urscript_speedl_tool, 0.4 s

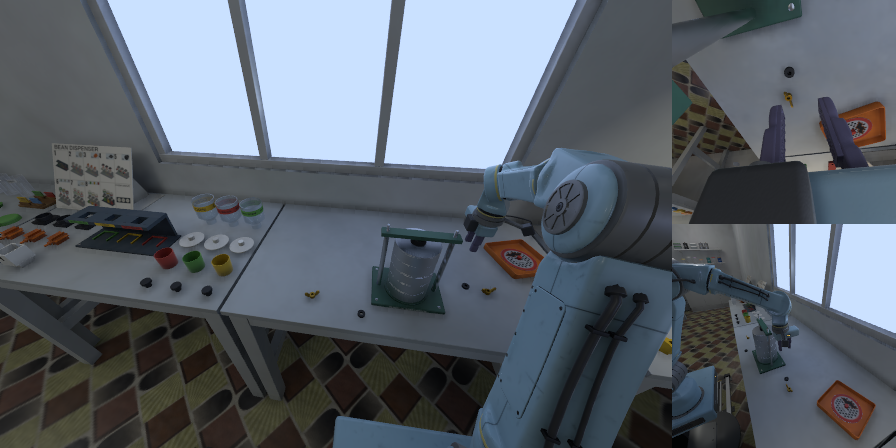R 380 426 468, -1 100 0, 15 0 99, 31. Camera 601, 0 60 80, 100 0 0

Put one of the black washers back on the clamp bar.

speedl(in_tool([-0.070, -0.022, 0.215, 0.00, 0.00, 0.00]), a=5)
rq_move(143)
